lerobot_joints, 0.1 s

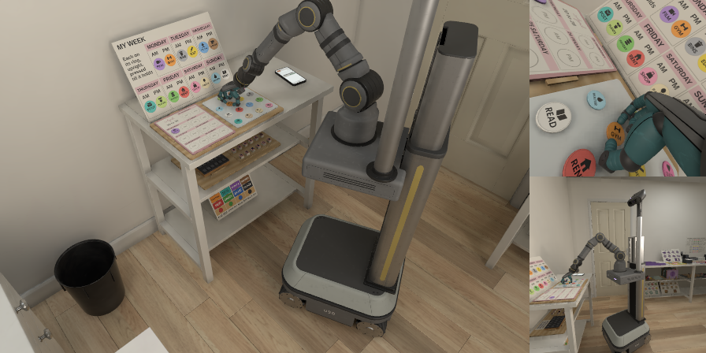R joints 21 40 8 103 35 1 -45, 564 -93 13, 0 0 -100, 100 -10 0, 15, tips 14 19 90, 14 57 91, 5 37 57. Torso joints 502. Base. Camera -86 1085 877, 29 -67 -68, -92 -39 -1
{"j1.pos": 20.6, "j2.pos": 39.5, "j3.pos": 8.5, "j4.pos": 103.0, "j5.pos": 35.0, "j6.pos": 1.3, "j7.pos": -44.8, "grip.pos": 19, "thumb_x.pos": 13.5, "thumb_y.pos": 19.0, "thumb_z.pos": 90.4, "index_x.pos": 14.3, "index_y.pos": 57.2, "index_z.pos": 91.0, "middle_x.pos": 5.3, "middle_y.pos": 36.9, "middle_z.pos": 57.2, "t1.pos": 502.5, "forward.pos": 0.0, "left.pos": 0.0, "turn_left.pos": 0.0}

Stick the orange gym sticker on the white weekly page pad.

{"j1.pos": 19.9, "j2.pos": 38.7, "j3.pos": 7.6, "j4.pos": 103.2, "j5.pos": 35.1, "j6.pos": 2.0, "j7.pos": -44.5, "grip.pos": 16, "thumb_x.pos": 13.6, "thumb_y.pos": 20.1, "thumb_z.pos": 89.5, "index_x.pos": 15.3, "index_y.pos": 53.2, "index_z.pos": 90.0, "middle_x.pos": 5.3, "middle_y.pos": 36.9, "middle_z.pos": 55.0, "t1.pos": 502.3, "forward.pos": 0.0, "left.pos": 0.0, "turn_left.pos": 0.0}
